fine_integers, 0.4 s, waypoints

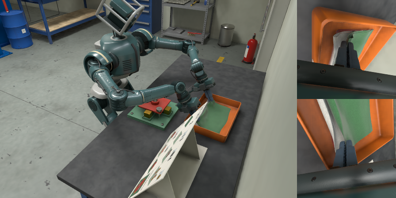R 612 -106 49, 55 12 -83, 84 -6 54, 3. L 609 104 46, 56 -10 -82, 83 10 55, 3. Base. Camera 885 -988 819, -44 68 -58, 84 54 -1
61218,-10643,4861,19584,19163,7139,266,60943,10375,4642,17751,19030,4449,261,0,0,0

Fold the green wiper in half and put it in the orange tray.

60793,-10675,4626,19641,19200,7005,529,60506,10262,4435,17775,19047,4438,547,-5,-25,-1
